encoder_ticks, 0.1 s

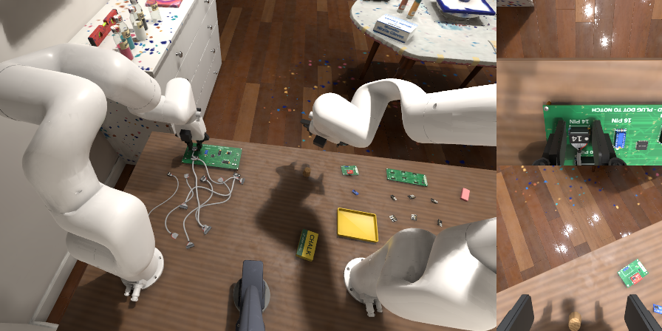R joints 59 -15 -36 147 -57 39 95, 470 -223 160, 44 -24 -87, -49 -87 0, 89. L joints 14 16 -4 132 2 32 4, 507 246 42, 0 0 -100, -9 -100 0, 28. Camera -89 4 796, 56 3 -83, 6 -100 0
2714,1878,1637,3723,1403,2490,3127,89,2213,2226,2005,3550,2070,2415,2093,28

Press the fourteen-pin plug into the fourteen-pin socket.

2714,1878,1637,3723,1403,2490,3127,89,2214,2180,2003,3558,2064,2453,2097,28
